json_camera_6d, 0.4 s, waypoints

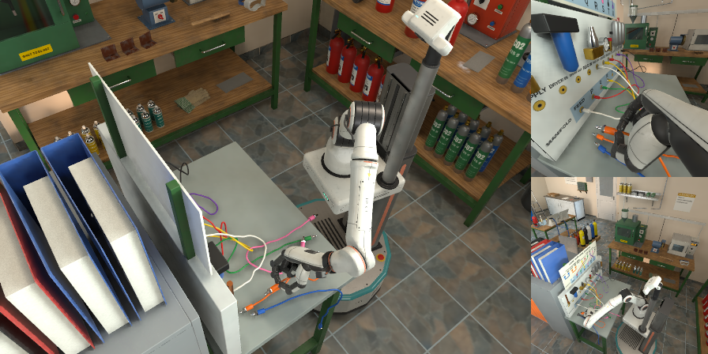R 44 348 1364, -47 78 41, -59 -63 51, 0, tips 25 58 155, 27 78 157, 9 64 89, -15 61 79, -31 59 72. Base. Camera 1409, 1 -64 -77
{"arm": {"position": [0.044, 0.348, 1.364], "rotation": [-0.658, -0.002, -0.753, -0.587, -0.625, 0.514], "gripper": 0.000, "thumb": [0.025, 0.058, 0.155], "index": [0.027, 0.078, 0.157], "middle": [0.009, 0.064, 0.089], "ring": [-0.015, 0.061, 0.079], "little": [-0.031, 0.059, 0.072]}, "base": [0.000, 0.000, 0.000]}

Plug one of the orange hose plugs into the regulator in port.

{"arm": {"position": [-0.007, 0.263, 1.356], "rotation": [-0.650, -0.015, -0.759, -0.585, -0.628, 0.513], "gripper": 0.000, "thumb": [0.027, 0.074, 0.147], "index": [0.029, 0.063, 0.149], "middle": [0.009, 0.064, 0.089], "ring": [-0.015, 0.062, 0.079], "little": [-0.030, 0.059, 0.072]}, "base": [0.000, 0.000, 0.000]}
